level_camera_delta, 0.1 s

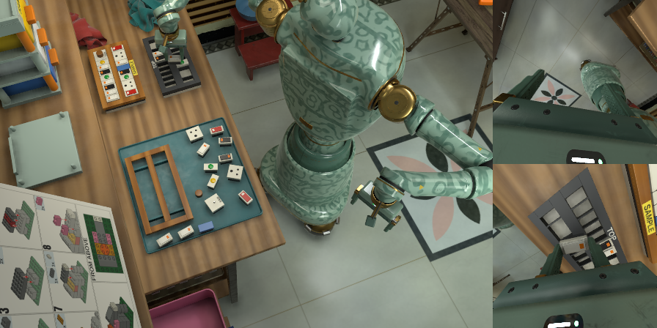R -263 1343 1158, -1 100 0, -100 -1 -3, 48. L 373 1227 475, 0 100 0, -72 0 70, 110. Base. Camera 2214, 1 89 46, 100 -1 0

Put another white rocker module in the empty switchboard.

R495501562501475499489 L500500500 B500500500
